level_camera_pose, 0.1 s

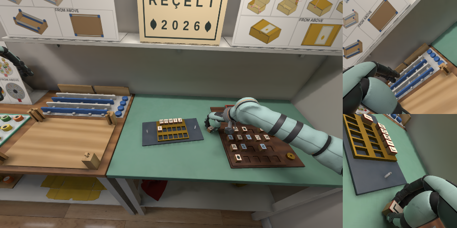R 195 484 405, 0 100 0, -61 0 79, 13, tips 13 27 104, 20 53 105, 5 52 105. L -353 180 273, 0 100 0, 13 0 -99, 81, tips 13 10 103, 18 -89 104, 3 -90 105. Base. Camera 508, 2 70 71, 100 -3 0
R549621351500600500439500579013t500500500i500500500m500500500 L412545318500600500513500401081t500500500i500500500m500500500 B500500500

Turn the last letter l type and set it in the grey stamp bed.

R549621351500600500439500579000t501514495i499493498m500492497
